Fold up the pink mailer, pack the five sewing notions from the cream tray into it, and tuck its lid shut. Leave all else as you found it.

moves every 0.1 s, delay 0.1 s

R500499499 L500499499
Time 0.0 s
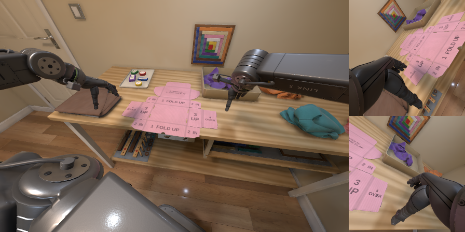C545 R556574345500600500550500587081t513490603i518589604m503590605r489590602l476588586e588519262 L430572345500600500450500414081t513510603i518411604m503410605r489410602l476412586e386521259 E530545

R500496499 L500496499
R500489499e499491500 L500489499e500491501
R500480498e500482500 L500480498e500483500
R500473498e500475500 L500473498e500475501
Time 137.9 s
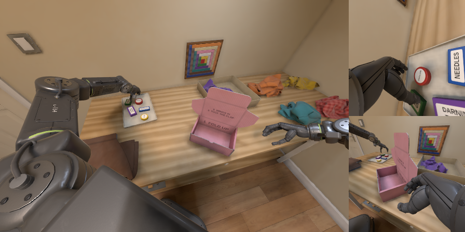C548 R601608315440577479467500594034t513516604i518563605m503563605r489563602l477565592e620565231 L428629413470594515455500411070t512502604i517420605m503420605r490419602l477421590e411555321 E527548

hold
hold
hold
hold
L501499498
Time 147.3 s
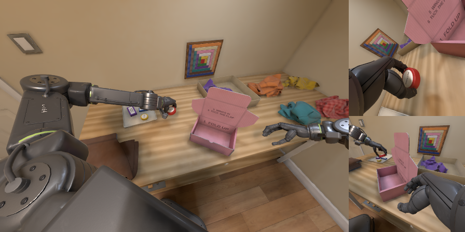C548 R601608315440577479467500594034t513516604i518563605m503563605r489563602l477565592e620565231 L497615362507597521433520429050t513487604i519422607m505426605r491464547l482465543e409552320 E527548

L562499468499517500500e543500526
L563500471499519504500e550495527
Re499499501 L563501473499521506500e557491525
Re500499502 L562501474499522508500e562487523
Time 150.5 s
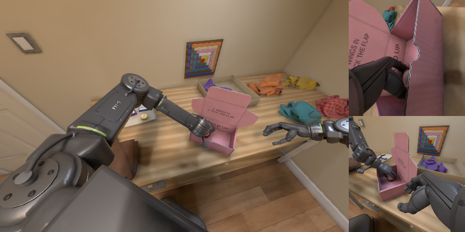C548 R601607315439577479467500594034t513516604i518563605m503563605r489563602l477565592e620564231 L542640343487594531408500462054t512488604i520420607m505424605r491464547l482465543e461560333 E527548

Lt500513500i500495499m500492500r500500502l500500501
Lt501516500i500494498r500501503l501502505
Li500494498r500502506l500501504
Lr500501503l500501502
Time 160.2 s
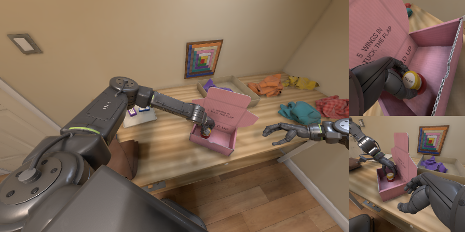C548 R601608315440577479467500594034t513516604i518563605m503563605r489563602l477565592e620564231 L543636344500600500416500446043t513489604i520433605m505434605r492465547l482465543e453564333 E527548

hold
hold
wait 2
Lt499486498m501508499r500499499l500500499
L498499500
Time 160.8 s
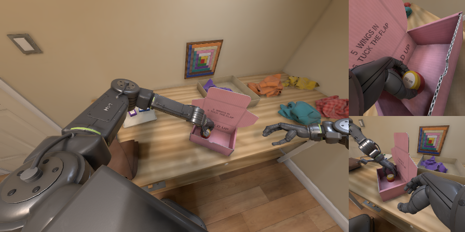C548 R601608315439577479467500594034t513516604i518563605m503563605r489563602l477565592e620564231 L543637344500600500416500446043t513489604i520433605m505434605r492465547l482465543e453564333 E527548

hold
hold
hold
Lt501490499i499505500m500507499
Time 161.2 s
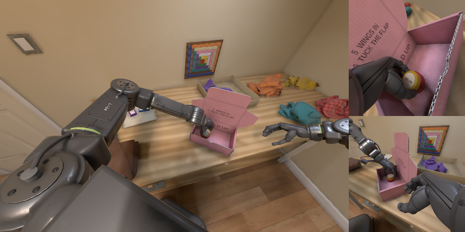C548 R601608315439577479467500594034t513516604i518563605m503563605r489563602l477565592e620564231 L543637344500600500416500446044t511489604i520433605m506433606r492464547l482465542e453564333 E527548

Lt500496500i500502500m500502500
Lt500501500i500499500m500499500
Lt500501500i500499500m500499500
Lt500502500i500498500m500498500
Lt500502500i500497500m500498500
Lt500505500i500494500m500494500r500501501l500500501
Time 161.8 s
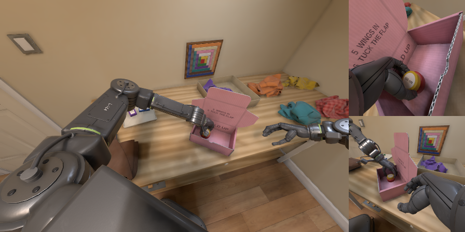C548 R601608315439577479467500594034t513516604i518563605m503563605r489563602l477565592e620564231 L543637344500600500416500446048t511491605i520430605m506431606r492464547l482465542e453564333 E527548

Lt501510500i500490500m500489500l501502502
Lt501511500i500489500m500488499r500502505l500501503
Lm499492499r500501504l501502504
Ll500501505
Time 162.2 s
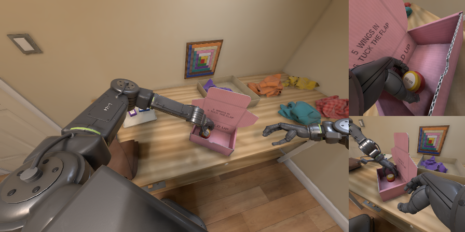C548 R601608315439577479467500594034t513516604i518563605m503563605r489563602l477565592e620564231 L543637344500600500416500446071t512502605i520419606m506419605r492466551l482467546e453564333 E527548

Lr500500505
hold
Lr500501502l500500501
L499498499r500500501l500500501
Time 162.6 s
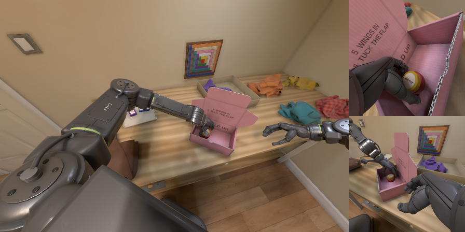C548 R601608315439577479467500594034t513516604i518563605m503563605r489563602l477565592e620564231 L543637344500600500416500446073t512504605i520418606m505418605r492466555l482467549e453564333 E527548

L499493499
L498485499e501487502
L496471500500502500500e496477503
L491458501500505500500e489469503
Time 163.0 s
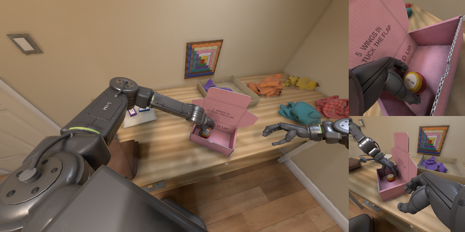C548 R601608315439577479467500594034t513516604i518563605m503563605r489563602l477565592e620564231 L543633344500600500416500446073t512504605i520418606m505418605r492466555l482468550e452561334 E527548

L482454504500506500500e476470501
L470459508501506499500e466474499
L457471513504500497500
L447482517507494494500
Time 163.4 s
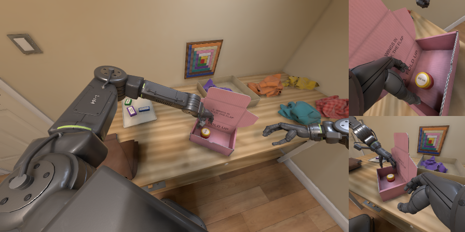C548 R601608315439577479467500594034t513516604i518563605m503563605r489563602l477565592e620564231 L535619346502600502413502451073t512504605i520418606m505418605r492466555l482468550e441552333 E527548

L440490520510489492500
L437494522512487492500
L436496523511489494500
L435498524509491496500e446501472
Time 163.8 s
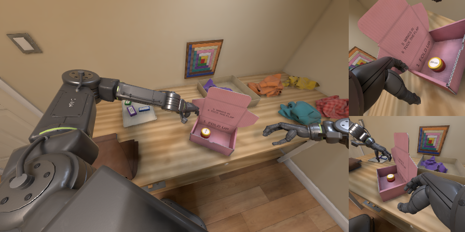C548 R601607315439577479467500594034t513516604i518563605m503563605r489563602l477565592e620564231 L515616354509598515421516442073t512504605i520418606m505418605r492466555l482468550e420555326 E527548

L436500524506495499500
L436501524504497500500
L437502523503499502500
L437502524502500502500
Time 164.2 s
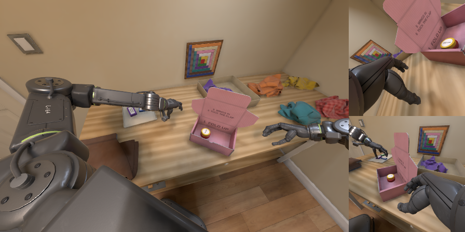C548 R601608315439577479467500594034t513516604i518563605m503563605r489563602l477565592e620564231 L494616363510597521423521439073t512504605i520418606m505418605r492466555l482468550e404554316 E527548

L437503524502501502500
L437505524501501503500
L437505524501501503500
L438507524500501504500
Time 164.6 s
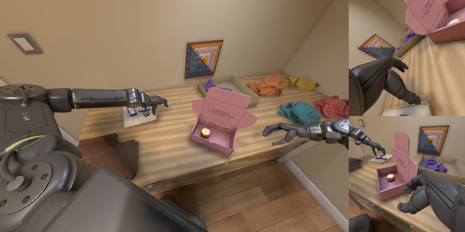C548 R601608315440577479467500594034t513516604i518563605m503563605r489563602l477565592e621564231 L473618371507597522422519440073t512504605i520418606m505418605r492466555l482468550e395553307 E527548

L438508524500501504500
L438509523500502504500
L438510523499503505500
L437511524498503506500
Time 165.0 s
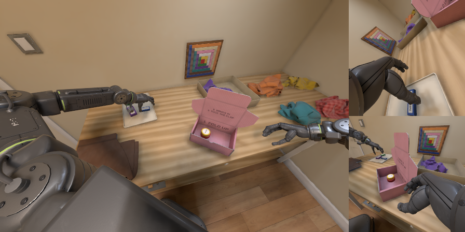C548 R601608315440577479467500594034t513516604i518563605m503563605r489563602l477565592e621564231 L452621379503598522420515442073t512504605i520418606m505418605r492466555l482468550e391554302 E527548

L438512524497504507500
L439514524497505507500
L440515524496506508500
L443516522496506509500e517502523
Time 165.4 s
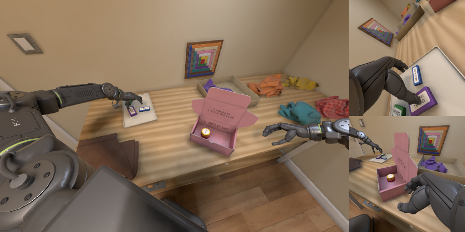C548 R601608315440577479467500594034t513516604i518563605m503563605r489563602l477565592e621564231 L431626388497598517417507445073t512504605i520418606m505418605r492466555l482468550e393555304 E527548

L460511515
L479505508
L493500502500501502500
hold
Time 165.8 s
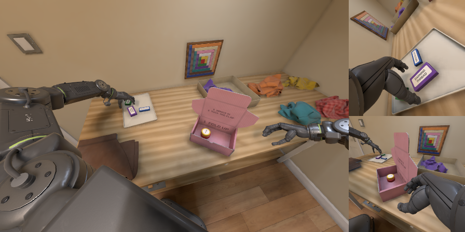C548 R601608315440577479467500594034t513516604i518563605m503563605r489563602l477565592e621564231 L420629392492599515414501448073t512504605i520418606m505418605r492466555l482468550e396555308 E527548

hold
hold
L506507498t500495500i500504500m500505500
L512515496
L516523495i500504500m500505500
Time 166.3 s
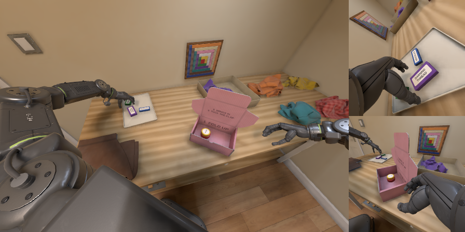C548 R601608315440577479467500594034t513516604i518563605m503563605r489563602l477565592e621564231 L421630392491598515414500449068t512501605i520420606m505420605r492466555l482468550e397555309 E527548

L517527496t500496500i500504500m500505500
L512525497t500496500i500504500m500505500
L506519498500499500500t500496500i500504500m500505500
L502510498t500496500i500504500m500505500
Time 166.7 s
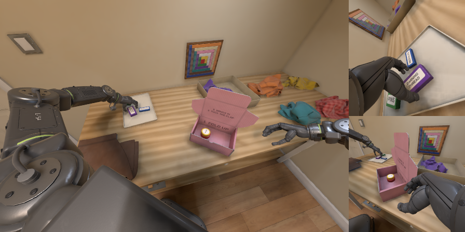C548 R601608315440577479467500594034t513516604i518563605m503563605r489563602l477565592e621564231 L426639391491599515414500448058t512496605i520425606m505426605r492466555l482468550e399558311 E527548

L500504498t500496500i500504500m500505500
Lt500496500i500504500m500505500
Lt500496500i500504500m500505500
Lt500496500i500505500m500505500
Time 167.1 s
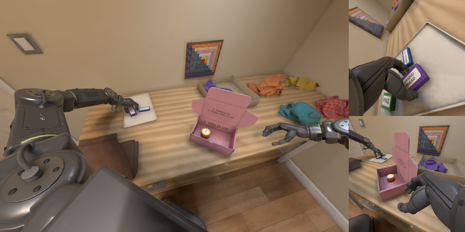C548 R601608315440577479467500594034t513516604i518563605m503563605r489563602l477565592e621564231 L426641391491599515415500448048t512492605i520430606m505432605r492466555l482468550e400559311 E527548

Lt500496500i500505500m500505500
Lt500501500i500505500m501500500
Lt500501500i500505500m500499500
Li500506500
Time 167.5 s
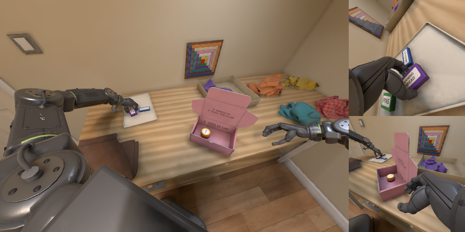C548 R601608315440577479467500594034t513516604i518563605m503563605r489563602l477565592e621564231 L426641390491599515415500448043t512491605i520435606m505435605r492466555l482468550e400559311 E527548

Lt501494500i500502500m500503500
Lt501487499i499503499m500506499r500500498l501499498
Lt501482498i499504499m500508498
Lt501485498i499506498m500506498r500500497
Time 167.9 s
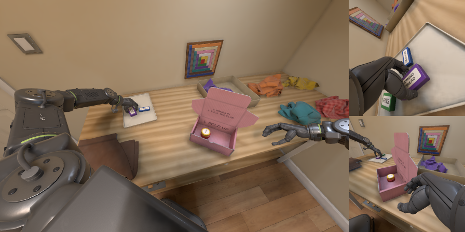C548 R601608315440577479467500594034t513516604i518563605m503563605r489563602l477565592e621564231 L426641390491599515415500448041t513490605i520436606m505436605r492466554l482467549e400559311 E527548

L501499499t501485498i499508499m500508498l500500498
L502499498r500500498
Lr500500498l500500498
hold
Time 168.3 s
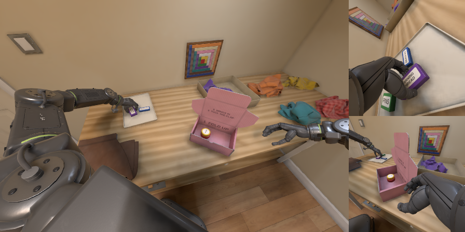C548 R601608315440577479467500594034t513516604i518563605m503563605r489563602l477565592e621564231 L426641390491599515415500448040t513489605i520436606m505436605r492466551l482467547e400559311 E527548

Lr500500498l500499498
hold
Lr500500498l500499498
hold
L501491499
L502477498t500485498r499499499l500499499
L511465495500499500500
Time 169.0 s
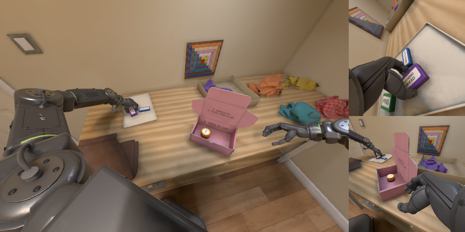C548 R601608315440577479467500594034t513516604i518563605m503563605r489563602l477565592e621564231 L427640390491599515415500448040t513489605i520436606m505436605r492466549l482465544e399558311 E527548

L526459488500497500500
L543462482500496500500
L554467478500495500500r500499499
L559474476500495499500
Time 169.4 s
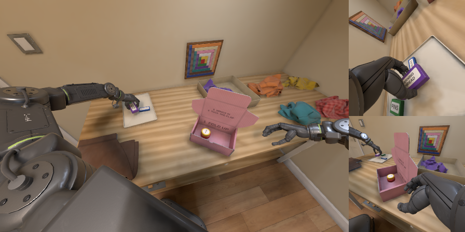C548 R601608315440577479467500594034t513516604i518563605m503563605r489563602l477565592e621564231 L436628387490599514416500445040t512489605i520437606m505436605r491465548l482464543e394553306 E527548

L561479475501494497500
L562483474501494495500
L562485474502494493500
L563486473502494491500
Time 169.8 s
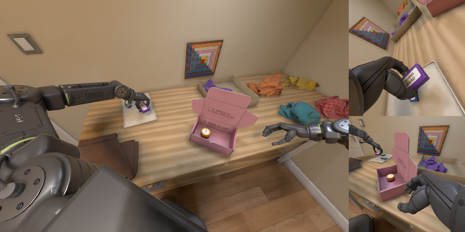C548 R601608315440577479467500594034t513516604i518563605m503563605r489563602l477565592e621564231 L456621379492599515420503440040t512489605i520437606m505436605r491464547l482464543e395552307 E527548

L564487473502494490500
L565489472502495490500
L564491472503495490500
L564493472503496491500e526501525
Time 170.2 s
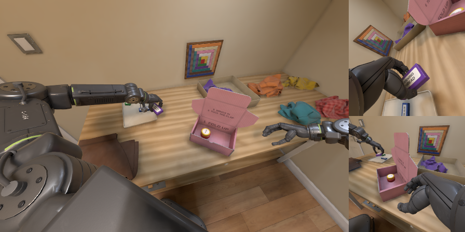C548 R601608315440577479467500594034t513516604i518563605m503563605r489563602l477565592e621564231 L477617370501599517425512435040t512489605i520437606m505436605r491464547l482464543e399552312 E527548

L565494472503496491500
L565495472502498493500
L565496472
L565497472500504498500e548504530
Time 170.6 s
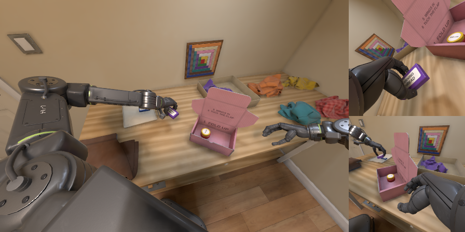C548 R601608315440577479467500594034t513516604i518563605m503563605r489563602l477565592e620564231 L499615361509598520429520433040t512489605i520437606m505436605r491464547l482464543e411554321 E527548

L565499472499510500500e551501528
L563499472498516502500e554495525
L560500473498521503500e553492521
L557500474497523504500
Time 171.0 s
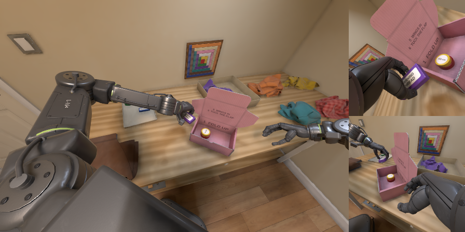C548 R601608315440577479467500594034t513516604i518563605m503563605r489563602l477565592e620564231 L521615352510598518421519441040t512489605i520437606m505436605r491464547l482464543e428553330 E527548

L555500476498524505500
L554501476498523505500
L554501477498521506500
L552506477499517506500e563488503
